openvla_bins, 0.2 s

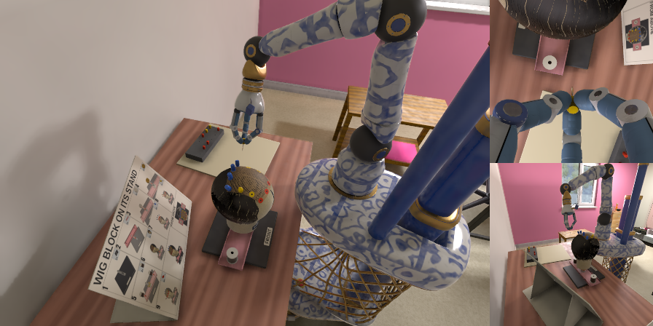R -1 -74 818, -14 89 43, -85 -33 41, 5, tips 0 -9 146, 10 6 146, -10 6 146. Base. Camera 823, 2 -70 -71

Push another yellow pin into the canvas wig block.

136 138 94 121 120 127 27 128 128 128 128 128 128 128 128 128 128 128 128
